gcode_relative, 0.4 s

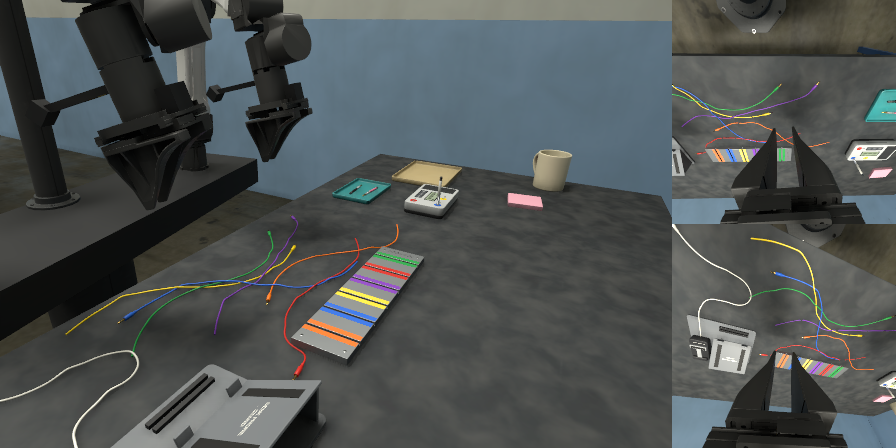R 345 -174 180, 30 7 -95, -6 100 5, 21. L 344 137 158, 24 -3 -97, 8 100 -1, 21. Camera 699 -570 361, -27 88 -40, 95 31 2

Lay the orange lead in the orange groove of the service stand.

T1 G91 G1 X20.1 Y38.5 Z-21.3 A0.1 B-12.7 C3.0 S21.3
T2 G91 G1 X23.1 Y3.5 Z-8.3 A-0.5 B-12.3 C-3.5 S21.1
